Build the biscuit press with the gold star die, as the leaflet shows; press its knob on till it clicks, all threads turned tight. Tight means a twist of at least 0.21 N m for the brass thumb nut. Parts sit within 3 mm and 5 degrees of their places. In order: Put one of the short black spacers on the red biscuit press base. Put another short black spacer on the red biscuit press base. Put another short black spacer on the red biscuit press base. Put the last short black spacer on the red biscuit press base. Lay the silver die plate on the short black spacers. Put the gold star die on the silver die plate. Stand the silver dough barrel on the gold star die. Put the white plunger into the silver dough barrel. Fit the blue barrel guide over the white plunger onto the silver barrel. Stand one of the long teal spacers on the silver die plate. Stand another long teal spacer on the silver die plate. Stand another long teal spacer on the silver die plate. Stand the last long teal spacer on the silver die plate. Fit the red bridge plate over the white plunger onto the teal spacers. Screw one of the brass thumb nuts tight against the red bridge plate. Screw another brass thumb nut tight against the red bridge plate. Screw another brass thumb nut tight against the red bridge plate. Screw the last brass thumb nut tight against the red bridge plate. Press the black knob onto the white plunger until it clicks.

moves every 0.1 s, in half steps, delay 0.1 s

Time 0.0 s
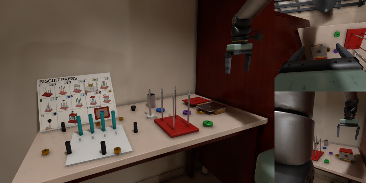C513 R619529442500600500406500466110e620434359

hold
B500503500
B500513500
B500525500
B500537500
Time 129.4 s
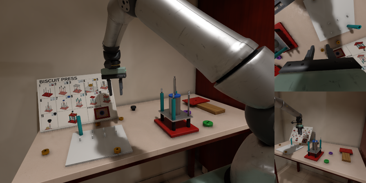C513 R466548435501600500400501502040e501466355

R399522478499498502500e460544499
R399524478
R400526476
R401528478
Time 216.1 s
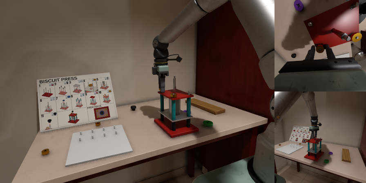C513 R528548448500600501526501403036e577453380

R500502500500394500500e532516517
R500500500500406500500
R499500502500428500500
R500500500500460500500
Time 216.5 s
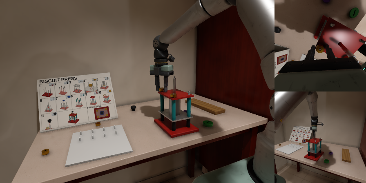C513 R529548448500600500579501438036e582455382

R500500500500486500500
hold
hold
R500500500500502500464
hold
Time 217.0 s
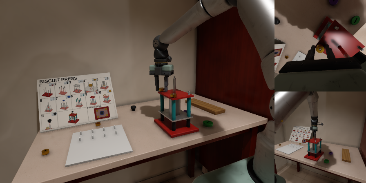C513 R529548448500600500585500448036e583456383

hold
hold
R500500500500520500500
R500500500500556500500
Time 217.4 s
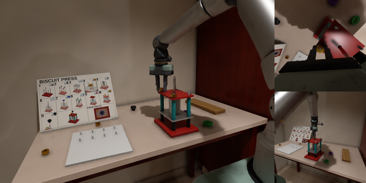C513 R528548448500600500585500447026e583456383

R500500500500584500500
R500500500500600500500
R500500500500608500500
R501500498500608500500
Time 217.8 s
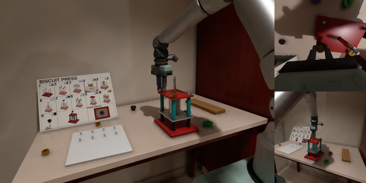C513 R528548448500600500543500409026e578454381

R501500498500608500500
R501500498500610500500e478494491
R501500498500610500500
R501500498500608500500
